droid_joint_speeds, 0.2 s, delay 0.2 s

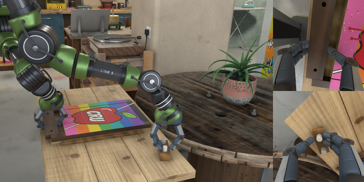R joints 13 14 62 -18 -39 -152, 583 -361 832, 0 0 -100, -86 51 0, 22, tips 0 -20 145, 12 19 147, -12 19 147. L joints -74 -2 77 -39 -83 -103, 229 -46 811, -8 29 -95, 100 4 -7, 42, tips 0 29 145, 12 -30 147, -12 -30 146. Torso joints 786. Base. Camera 172 -1131 1356, 34 87 -36, 94 -35 3

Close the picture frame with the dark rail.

[-0.01, 0.00, 0.02, 0.00, -0.02, 0.00, 0.81, 0.000, 0.000, 0.000, 0.000, 0.000, 0.000, 0.000, 0.000, 0.000, 0.00, 0.00, 0.00, 0.00, 0.00, 0.00, 0.78, 0.000, 0.000, 0.000, 0.000, 0.000, 0.000, 0.000, 0.000, 0.000, 0.000, 0.000, 0.000, 0.00]
